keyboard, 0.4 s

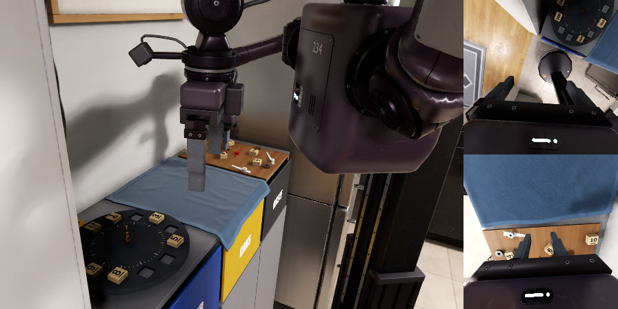R -21 460 1119, 0 100 0, -90 0 43, 40. L -25 211 447, 0 100 0, 15 0 99, 110. Base. Camera 553, 2 40 91, 100 -5 0

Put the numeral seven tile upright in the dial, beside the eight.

R> d76 f3 w73
